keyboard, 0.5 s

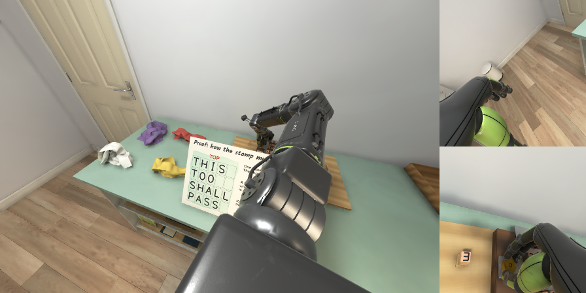R 251 559 688, 0 100 -1, 76 1 65, 16, tips 15 30 124, 23 60 125, 6 62 126, -10 41 57, -22 41 52. L -571 242 -69, 0 100 0, 87 0 -50, 96, tips 15 12 123, 21 -106 124, 4 -106 125, -13 -107 122, -28 -104 102. Base. Head -60 40. Camera 616, 0 65 76, 100 0 0

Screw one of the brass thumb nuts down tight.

R> s1 e31 x15 thumb 0 1 0 ring -1 2 -2
